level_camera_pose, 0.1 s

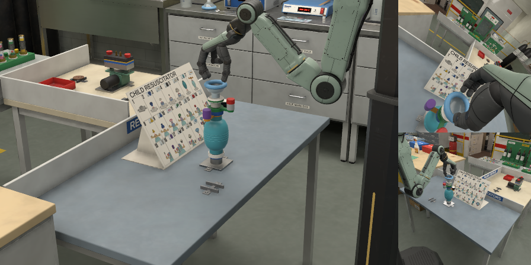R 42 660 2058, 0 100 0, -81 0 58, 52, tips 20 21 149, 31 92 150, 8 92 150, -14 48 80. Base. Camera 994, -1 39 92, 100 2 0
R511665764500600500419500558052t500500500i500500500m500500500r500500500 B500500500

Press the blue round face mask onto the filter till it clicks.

R511665764500600500419500558053t500499500r500500501
